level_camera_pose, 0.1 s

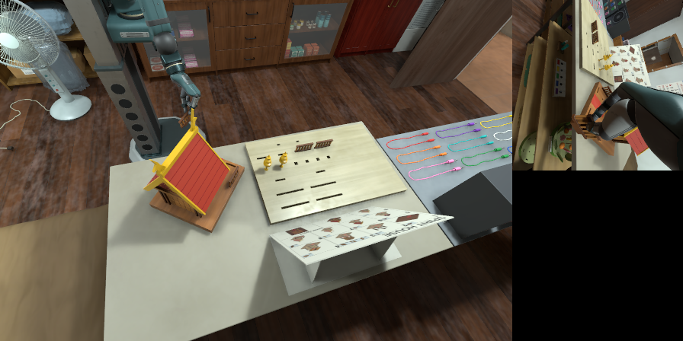R -212 648 685, -19 92 -34, 87 0 -49, 0, tips 15 34 124, 16 53 126, 7 44 63. Base. Camera 1588, 7 84 54, 100 -8 0
R447662421481592466587500451000t500500500i500500500m500500500 B500500500

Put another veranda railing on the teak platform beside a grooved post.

Rt501508498i502492497 B464500513
